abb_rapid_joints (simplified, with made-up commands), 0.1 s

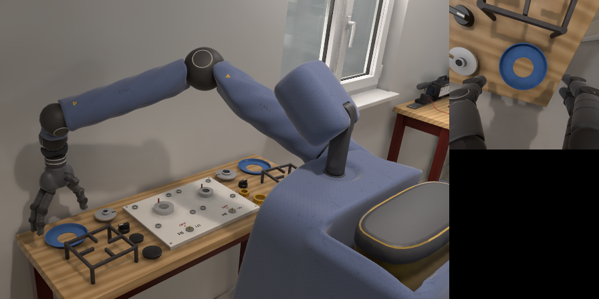R joints 116 -13 -124 69 -60 38 69, 828 265 63, 0 1 -100, -26 97 1, 150, tips 0 -87 177, 15 85 178, -15 85 178. Torso joints 623. Base. Camera -396 716 871, 67 -62 -41, -66 -75 6
MoveAbsJ [115.9,-12.7,-124.2,68.5,-60.3,37.6,68.5], v10, fine, tool0;
g_MoveTo 150.1;
Set_thumb [0.0,-87.1,176.7];
Set_index [15.2,85.5,178.2];
Set_middle [-15.2,85.5,178.2];
Set_torso [623.2];
Set_base [0.0,0.0,0.0];

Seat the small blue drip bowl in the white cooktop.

MoveAbsJ [115.4,-12.5,-124.0,69.0,-60.0,36.4,69.0], v80, fine, tool0;
g_MoveTo 149.8;
Set_thumb [0.0,-87.5,176.3];
Set_index [15.2,85.7,178.4];
Set_middle [-15.2,85.7,178.4];
Set_base [-0.1,0.2,0.0];
